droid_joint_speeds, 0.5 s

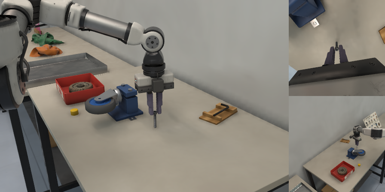R joints -64 106 104 111 79 71 -110, 697 86 63, 0 0 -100, 92 -40 0, 15. Torso joints 670. Base. Camera 139 -566 473, 57 72 -39, 77 -63 -4

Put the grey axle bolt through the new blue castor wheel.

[-0.05, 0.06, -0.12, 0.01, -0.09, 0.09, -0.03, 1.00, -0.002, 0.000, 0.000, 0.000]
